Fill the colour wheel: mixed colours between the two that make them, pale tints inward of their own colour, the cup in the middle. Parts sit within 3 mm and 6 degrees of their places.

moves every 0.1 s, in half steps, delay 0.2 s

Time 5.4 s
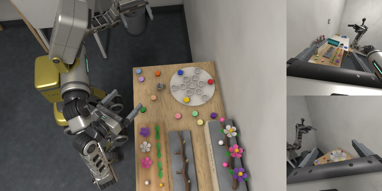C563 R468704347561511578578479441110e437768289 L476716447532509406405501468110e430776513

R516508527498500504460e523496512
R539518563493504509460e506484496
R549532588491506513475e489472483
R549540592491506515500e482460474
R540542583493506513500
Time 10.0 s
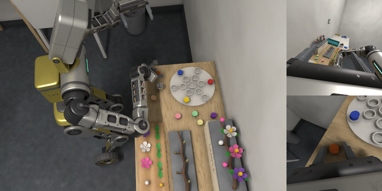C563 R495818443550575543565500424052e470783347 L476716447532509406405501468110e430776513

hold
hold
R500498502 L500502498
R500488502e508488501 L499510492502500500500
R502474498 L499522482504498502500
R515464489500502500500 L499540468508496505500
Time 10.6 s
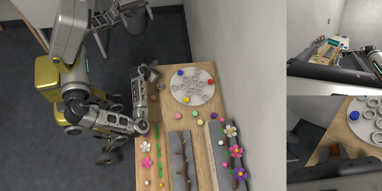C563 R495818443550575543565500424029e470782347 L476716447532509406405501468110e429776513

R532460478500504500500 L498556454511494507460
R557462462500510500500 L497572440515490509460
R574470450500514500500 L495582431519488512460
R587478443500516500500 L496588429521488512482
R591482439500516500500 L496588429523488514500e513510483
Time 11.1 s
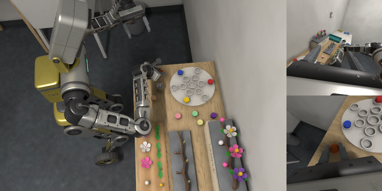C563 R504808437552575541561500421029e473776342 L476731435536521409407498463059e427780512

R593488437498518500500 L496588429523488514500
R591492439500520500500 L496588429525486514500
R591494439500520498500 L495590431525486514500
R591496439500518498500 L497588434525486514500
R591498437500518500500 L497590436525486514500
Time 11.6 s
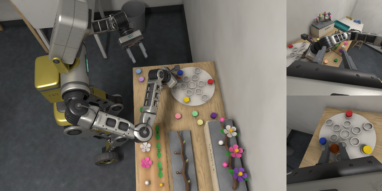C563 R526805423557575532549500413029e474772336 L475752418542542419412496453052e431781508

R589502441500516500500 L497590436523488514500
R583506444500514500500 L497590438521488514500
R572512452500512500500 L497592440521488512500
R555514462500508498500 L497594442521488512500
R538516475500506498500 L496594444519490512500
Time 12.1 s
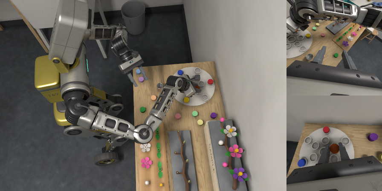C563 R551805405562575523534500406029e475768335 L474779398544565437420497441052e441786489

R521516486 L496594452515492509500
R511514493 L497588460511494507500
R502510498 L498572472508496505500
R500506500 L497556482506498502500
L499538492
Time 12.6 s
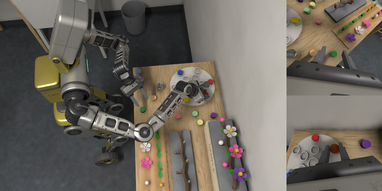C563 R559809400563575520531500405029e475769336 L473801386542576450424499435052e441791477

L500524498
R500500500 L500510500
hold
L500500500
hold
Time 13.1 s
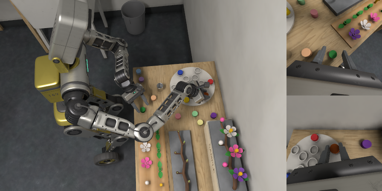C563 R559810400563575520531500405029e475769336 L473811384542578453425500434052e438794476

R500502500
R500510500 L498506502
R500518500 L498510502
R500522500 L498516502
R500520500 L498518502
R500516500 L500520500
R500510500 L500522500
